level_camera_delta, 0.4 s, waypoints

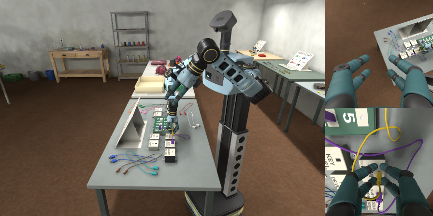R 60 795 1272, -1 99 -11, 100 1 -4, 3, tips 19 -10 131, 19 9 131, -19 11 131, -19 -12 132. L 38 294 725, -51 83 22, 39 0 92, 40, tips 19 28 131, 19 -28 131, -19 -28 131, -19 28 131. Base. Camera 888, -1 43 90, 100 2 0

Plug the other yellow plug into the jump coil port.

R500507505501500500499i500500500m500470483r500532481 L499500500500500500500i500500500m500500500r500500500 B500500500
